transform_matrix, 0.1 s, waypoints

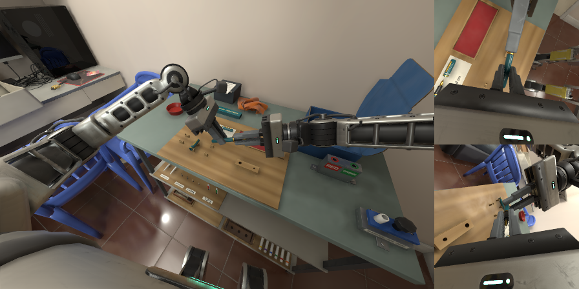R 429 34 126, 0 94 -35, 21 34 92, 10. L 430 84 115, 0 -57 -82, -100 0 0, 12. Base. Head 14 47. Camera 117 20 431, 66 17 -73, 25 -97 0
right matrix: -0.977 0.214 0.002 0.429 0.076 0.337 0.938 0.034 0.200 0.917 -0.345 0.126; gripper: 0.010
left matrix: -0.001 -1.000 -0.004 0.430 -0.818 0.003 -0.575 0.084 0.575 0.003 -0.818 0.115; gripper: 0.012
base: 0.000 0.000 0.000
head: 0.251 0.822

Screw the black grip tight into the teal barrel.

right matrix: -0.979 0.206 0.004 0.429 0.075 0.336 0.939 0.033 0.192 0.919 -0.344 0.126; gripper: 0.017
left matrix: -0.002 -1.000 -0.004 0.430 -0.819 0.004 -0.574 0.086 0.574 0.002 -0.819 0.114; gripper: 0.000
base: -0.001 0.000 0.000
head: 0.253 0.820
